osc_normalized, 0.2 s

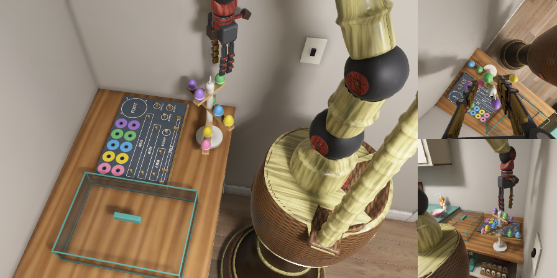R 419 -248 381, 1 0 -100, -79 61 0, 48. Base. Camera 147 593 1236, 19 -53 -83, -93 -35 1

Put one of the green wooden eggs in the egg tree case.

[0.001, 0.001, -0.138, 0.000, 0.000, -0.007, 0.27, 0.000, 0.000, 0.000]
